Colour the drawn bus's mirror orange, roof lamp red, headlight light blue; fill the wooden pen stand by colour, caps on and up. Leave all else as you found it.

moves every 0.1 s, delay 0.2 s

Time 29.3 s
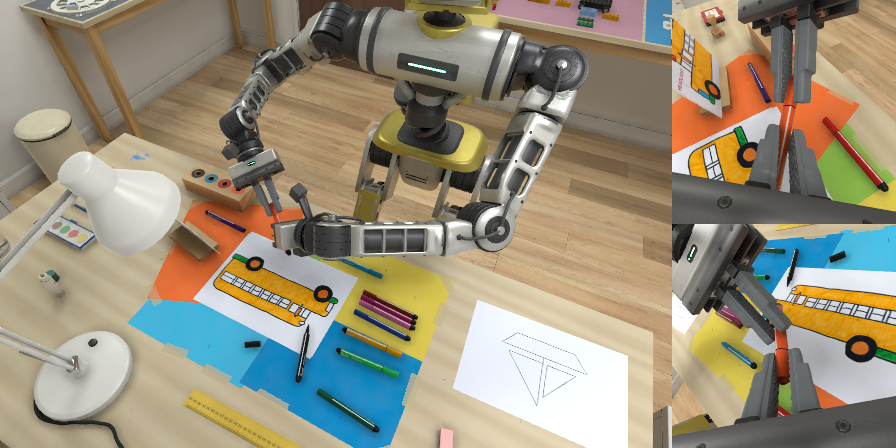C548 R467663404539557428408531476011e458638515 L470665396448557564585530543011e569641374

R500500501 L501500498500500500500
L501501496
R499500501 L501501496
L501501496500499500500
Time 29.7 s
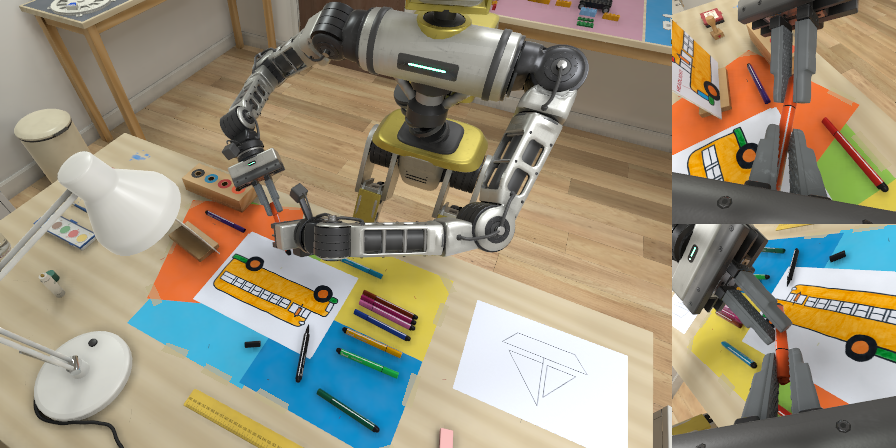C548 R467663404539557428408531476011e458638515 L470665396448557564585530543011e569641374

hold
hold
L501501497500499500517
L501500497
L502499497500500500500
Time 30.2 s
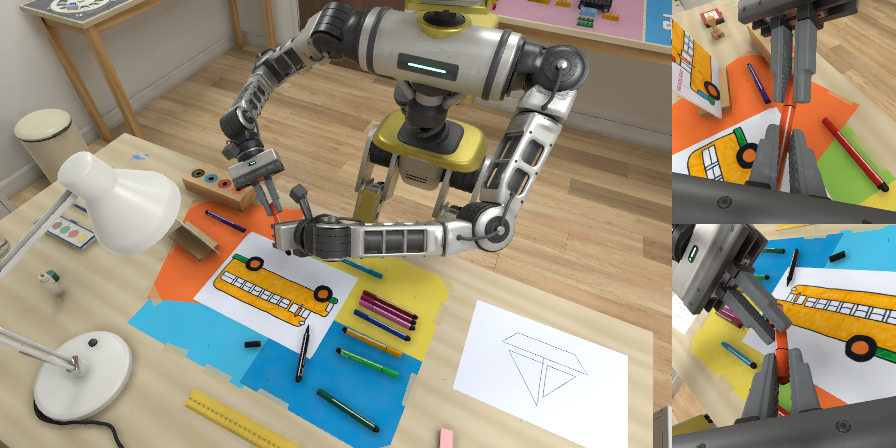C548 R467663404539557428408531476011e458638515 L470665396448556564585530544017e570641374

R500499502 L504497496
R497498506502500501500 L508495491500499499500
R493495512505499502500 L512494489500497498500
R486490522511499506500 L514498496500492494500
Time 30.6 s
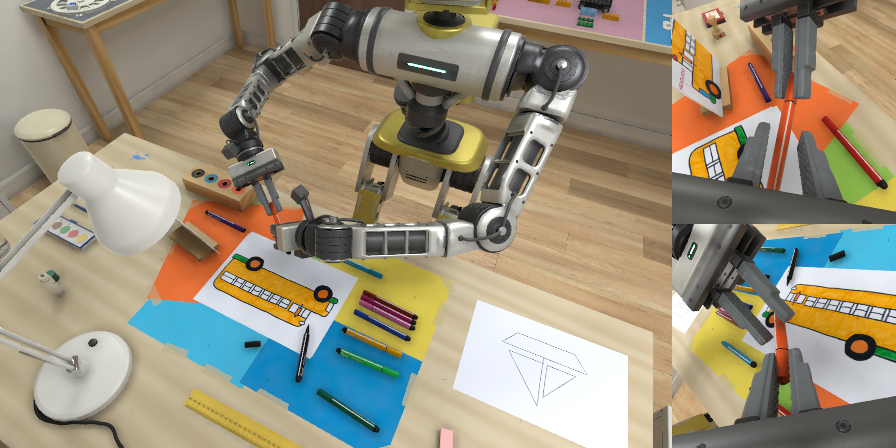C548 R467663405538558428408531476011e458637516 L472664394447557563585529544028e571641373

R478485532518498510500 L514504506499487490500
R472481540525498514500 L513510518499483486500
R467480544529497516500 L513515524500479485500
R465483547531497517500 L512520527500477485500e511513508
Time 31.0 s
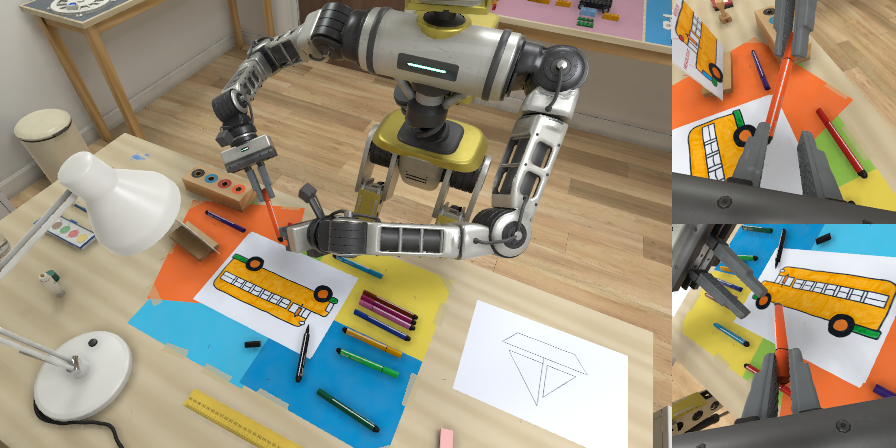C548 R458657418531578446405524481011e451625518 L478665396446565553579519558028e579643370

R465487548531498516500 L513523527500477485500e506515512
R466492547530498516500 L512525526500478486500
R468496543528497515500 L511525523500479488500
R475502533521498512500 L508520518500484491500
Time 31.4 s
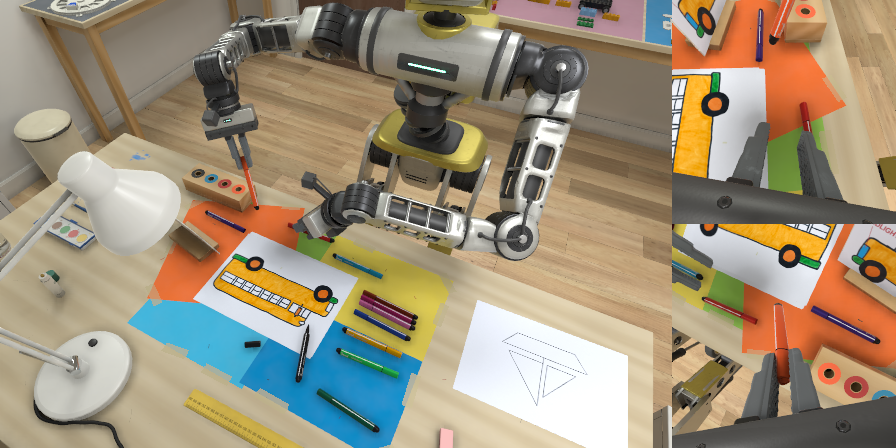C548 R446651436513597481402510484011e444613516 L483673406446576537561505579028e582649375

R483508521514499508500 L506513511499490494500
R492511511 L503506505499495497500
R498509504
R500505501
